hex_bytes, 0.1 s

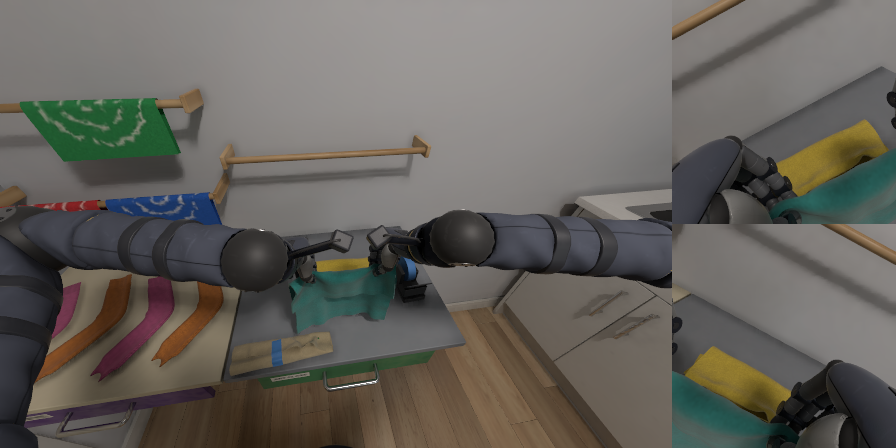R 87 379 315, -23 97 0, -14 -4 99, 2, tips 16 40 123, 21 58 125, 4 56 125, -12 58 121, -28 54 109. L -52 380 295, 22 97 6, 14 3 -99, 1, tips 17 -41 122, 21 -58 125, 4 -56 124, -12 -58 121, -27 -55 109. Base. Head 0 39. Camera 1407, 0 63 78, 100 0 0

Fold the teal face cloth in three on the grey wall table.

800800800800800800FFF800800800800800800800800800800800800800800800800800800800800800FFF800800800800800800800800800800800800800800800800800800800800
